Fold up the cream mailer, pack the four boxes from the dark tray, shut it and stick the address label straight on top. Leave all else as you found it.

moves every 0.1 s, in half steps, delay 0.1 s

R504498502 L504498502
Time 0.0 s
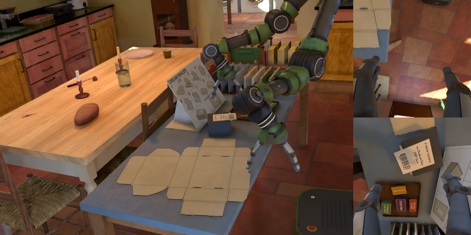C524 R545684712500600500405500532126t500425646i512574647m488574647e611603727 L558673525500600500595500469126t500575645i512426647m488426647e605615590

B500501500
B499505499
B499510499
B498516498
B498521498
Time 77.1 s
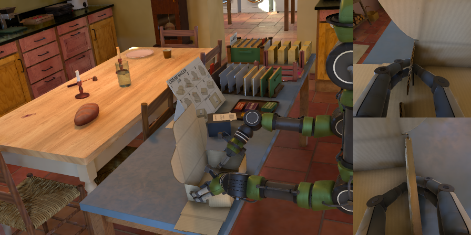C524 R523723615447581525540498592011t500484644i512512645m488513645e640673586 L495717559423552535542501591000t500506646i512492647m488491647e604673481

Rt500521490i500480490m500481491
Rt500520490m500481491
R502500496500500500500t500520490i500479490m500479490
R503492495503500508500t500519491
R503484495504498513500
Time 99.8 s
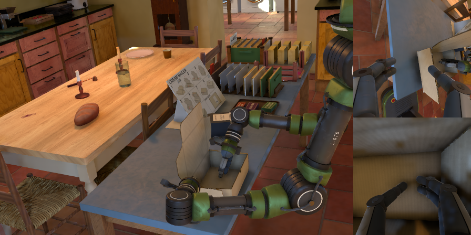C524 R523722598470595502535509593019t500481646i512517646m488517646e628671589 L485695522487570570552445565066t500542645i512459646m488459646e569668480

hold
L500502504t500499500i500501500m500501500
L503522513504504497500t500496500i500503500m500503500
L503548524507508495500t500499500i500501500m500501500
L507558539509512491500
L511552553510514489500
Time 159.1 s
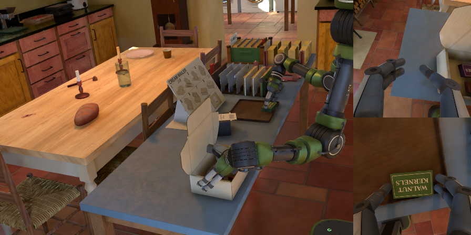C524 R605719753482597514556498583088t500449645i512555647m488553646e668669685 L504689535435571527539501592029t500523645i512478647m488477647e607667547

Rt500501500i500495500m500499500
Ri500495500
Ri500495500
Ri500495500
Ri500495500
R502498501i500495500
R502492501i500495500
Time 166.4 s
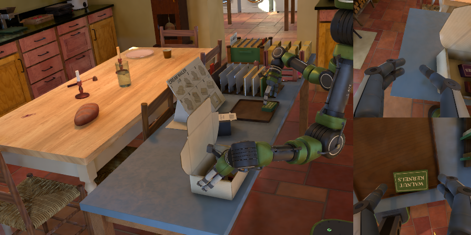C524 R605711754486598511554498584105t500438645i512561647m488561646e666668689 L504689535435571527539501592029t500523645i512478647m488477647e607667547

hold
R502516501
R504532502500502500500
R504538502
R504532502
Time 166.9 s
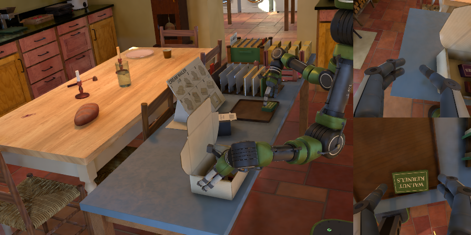C524 R605715754487599511555498584105t500438645i512561647m488561646e666668689 L504689535435571527539501592029t500523645i512478647m488477647e607667547

R502520501
R503510499
hold
hold
hold
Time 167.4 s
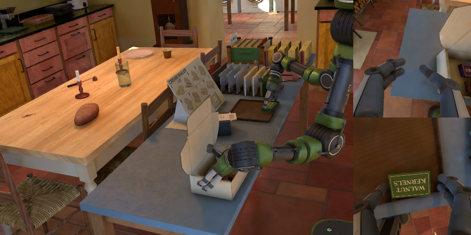C524 R605718754487599511555498583105t500438645i512561647m488561646e666668688 L504689535435571527539501592029t500523645i512478647m488477647e607667547

Rt500506500i500495500m500494500
hold
Rt500506500i500495500m500495500
Rt500506500i500495500m500494500
Rt500506500i500495500m500494500
Rt500506500i500494500m500494500
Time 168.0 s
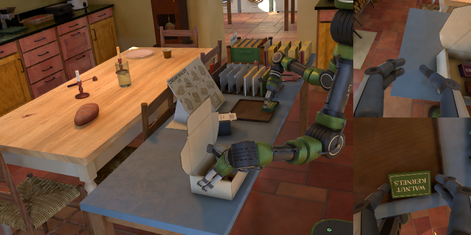C524 R605718754487599511555498583090t500446645i512554646m488553646e666668688 L504689535435571527539501592029t500523645i512478647m488477647e607667547

Rt500506500i500494500m500494500
Rt500501500i500494500m500494500
Ri500494500m500499500
Ri500495500
Ri500495500
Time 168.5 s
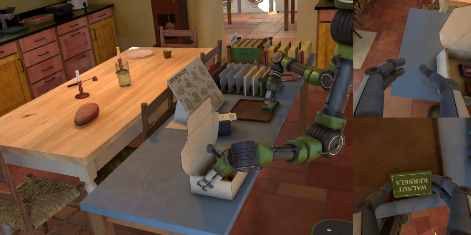C524 R605718754487599511555498583081t500449645i512545646m488550646e666668688 L504689535435571527539501592029t500523645i512478647m488477647e607667547

Ri500495500
Ri500499500
Rt500505500i500497500m500496500
Rt500508500i500495500m500494500
hold
Ri500494500m500494501
Rt500507501
Rt500508500i500493499m500493500
Rt500508500
Rt500508500i500492500m500493500
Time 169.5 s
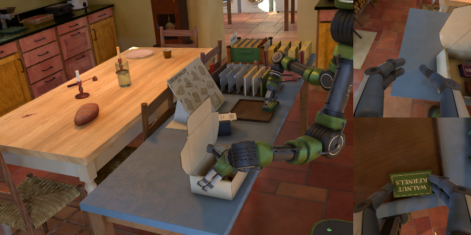C524 R605718754487599511555498583073t500454645i512542646m488547647e666668689 L504689535435571527539501592029t500523645i512478647m488477647e607667547

Rt500510500i500491500m500490500
Rt500510500i500492500m500489500
Rt500509499
hold
hold
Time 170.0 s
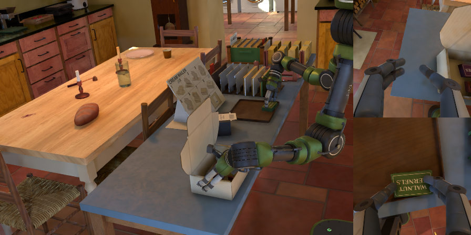C524 R605718754487599511555498583061t500459645i512530646m488544646e666668689 L504689535435571527539501592029t500523645i512478647m488477647e607667547

R502482501
R503464499t500501501i500507501m500497501
R502464501t500488502i500521502m500508501
R503478499t500479501i500529501m500516500
Rt500481499i500524499m500516499
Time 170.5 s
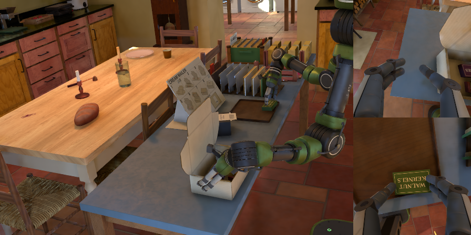C524 R605713754487599511555498583083t500449647i512547648m488551648e666668689 L504689536435571527539501592029t500523645i512478647m488477647e606667547

hold
hold
Rt500498500
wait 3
R498516499494500495500
R496532498489500487500
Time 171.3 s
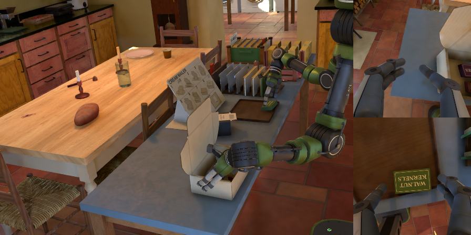C524 R605713754487599511555498583106t500438646i512561646m488560646e666668689 L504689535435571527539501592029t500523645i512478647m488477647e607667547

R494540499486500484500
R497538501486500484500
R499524502
hold
hold
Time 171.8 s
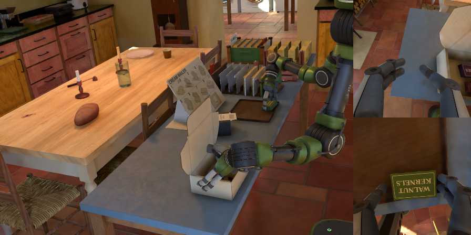C524 R605720754497600502555500583106t500438646i512561646m488560646e662665694 L504689536435571527539501592029t500523645i512478647m488477647e607667547

hold
hold
R502498501t500504500i500495500m500495500
R503498504
Rt500504500i500495500m500495500
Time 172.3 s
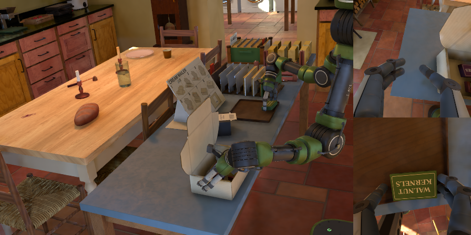C524 R605720754497600502555500583099t500440646i512557646m488557646e662665694 L504689535435571527539501592029t500523645i512478647m488477647e607667547

R505500503t500504500i500495500m500494500
R504500502t500505500i500494500m500494500
Ri500494500m500494500
Rt500505500i500494500m500494500
Rt500499500i500494500m500494500
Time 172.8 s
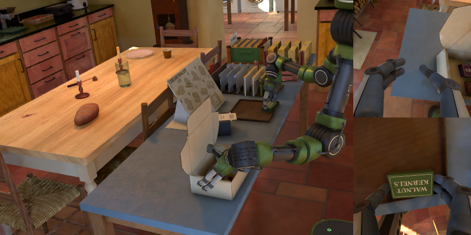C524 R605720755497600502555500583087t500446646i512550646m488550646e662665695 L504689535435571527539501592029t500523645i512478647m488477647e607667547

Rt500502500i500498500m500498500
Rt500507500i500496500m500496500
Rt500513500i500495500m500495500
Ri500493501m500493501
Rt500512500i500490500m500490500
R503496499
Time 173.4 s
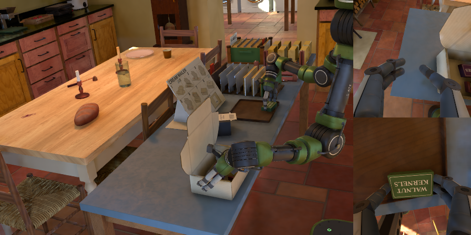C524 R605720755497600502555500583084t500448645i512549647m488549647e662665695 L504689535435571527539501592029t500523645i512478647m488477647e607667547

R503488499503500506500
R504478497507500513500
R505466498512500520500
R506458497515500523500
R506460497516500522500
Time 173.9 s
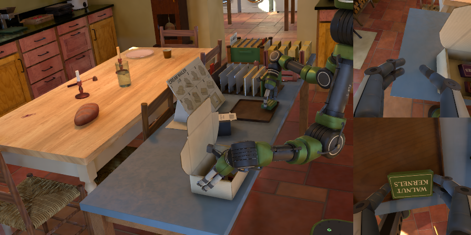C524 R605716755487599508555500583084t500448645i512549646m488549646e665667690 L504689535435571527539501592029t500523645i512478647m488477647e607667547

R504468497513500518500
R503480499
hold
hold
R502498501499500502500
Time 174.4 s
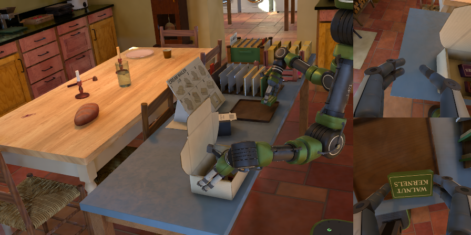C524 R605711754480597514555500583084t500448645i512549646m488549646e668669687 L504689535435571527539501592029t500523645i512478647m488477647e607667547

hold
hold
R503468499504502502500
R500440491506504505500
R483424460508504506500
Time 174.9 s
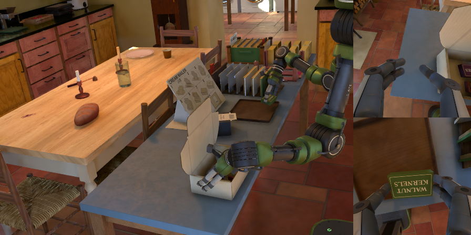C524 R605707754478596515556499583084t500448645i512549646m488549646e668669686 L504689536435571527539501592029t500523645i512478647m488477647e607667547

R462432422508502506500
R442456389
R432478370502498501500
R428492361498496499500
R426498360498494499500
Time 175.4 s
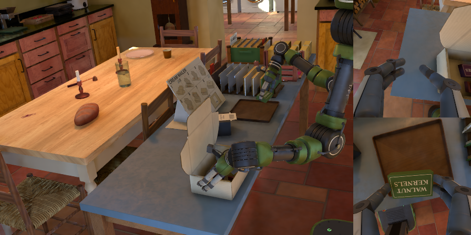C524 R593698732477595519556497583084t500448645i512549646m488549646e670671675 L504689535435571527539501592029t500523645i512478647m488477647e607667547

R427498359497494501500
R427500359
R425498358497496501500
R424498359497496501500
R424498359497496501500
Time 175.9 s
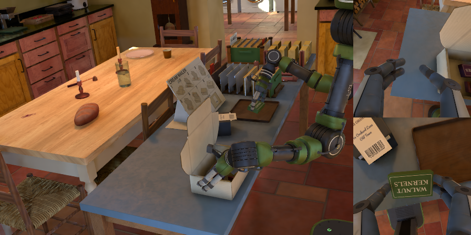C524 R576698701477596517553498584084t500448645i512549646m488549646e671672668 L504689535435571527539501592029t500523645i512478647m488477647e607667547

R427500359497494501500
R427500359
R426498360496496500500
R424498359496496500500
R424498359496494498500
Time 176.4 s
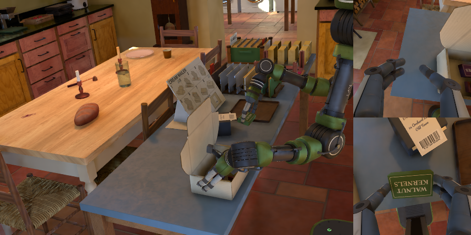C524 R559698670477596515551499586084t500448645i512549646m488549646e662671665 L504689535435571527539501592029t500523645i512478647m488477647e607667547

R425498358
R426498360497496501500
R426498360497496501500
R426498360497496501500
R426496360497494501500
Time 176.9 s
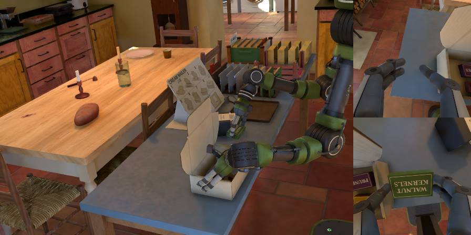C524 R542698639478597513548499588084t500448645i512549646m488549646e646666658 L504689535435571527539501592029t500523645i512478647m488477647e607667547

R426496360
R426496360498496499500
R427500363498496499500
R440520386
R454544415497496501500
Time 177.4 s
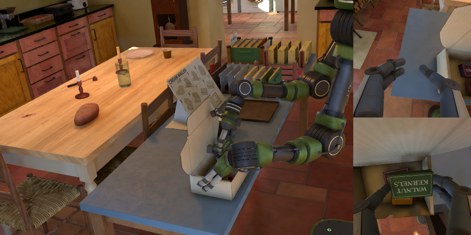C524 R526699609478597512545499589084t500448645i512549646m488549646e628654645 L504689535435571527539501592029t500523645i512478647m488477647e607667547

R475572453
R490586481
R498580499
R502560505
R502532505
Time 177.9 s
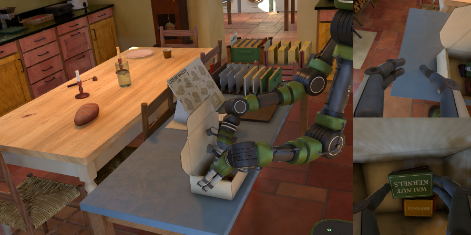C524 R522715603478597511544500590084t500448645i512549646m488548646e624650642 L504689535435571527539501592029t500523645i512478647m488477647e607667547

hold
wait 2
R505502503t500506500i500495500m500495500
R506496501t500499500i500499500m500499500
R515480497499500497500t500499500i500502500m500501500
R525466490498502495500t500498500i500503500m500503500
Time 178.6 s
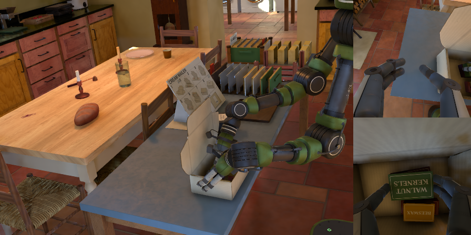C524 R522715603478597511544500590086t500446645i512549646m488549646e624651642 L504689535435571527539501592029t500523645i512478647m488477647e607667547

R542470484492504485500t500497500i500504500m500504500
R560486479488506476500t500495500i500506500m500507500
R567502478484508469500t500498500m500505500
R565508479484508469500i500503500
R546506485489504478500
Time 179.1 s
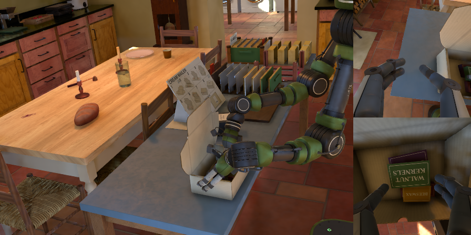C524 R533712599492600504548500588097t500442645i512556647m488556646e627653642 L504689535435571527539501592029t500523645i512478647m488477647e607667547

Rt500501501
hold
R504498502
hold
hold
hold
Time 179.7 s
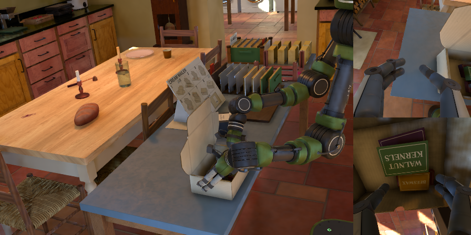C524 R537713597499600500549500587096t500443646i512556647m488556646e628653643 L504689535435571527539501592029t500523645i512478647m488477647e607667547

hold
R504498502
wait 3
R504512502500502500500t500504500i500496500m500494501
R506526501500504500500i500495500
R508530502500506500500t500504500i500495500m500494500
R508524502t500504500i500495500m500495500
R505514503t500505500i500495500m500496500
